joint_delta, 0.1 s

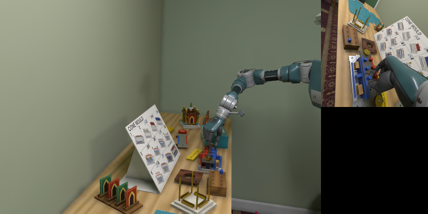R joints 75 44 -99 101 -128 42 -142, 557 -59 101, 0 0 -100, 82 58 0, 11, tips 15 28 124, 15 65 125, 7 43 74, -9 40 66, -22 39 60. Torso joints 761. Base. Camera 878 1292 617, -4 -97 -24, -100 3 3

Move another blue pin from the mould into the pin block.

R485495498489485489505501t500500500i500500500m500500500r500500500l500501500 B500500500
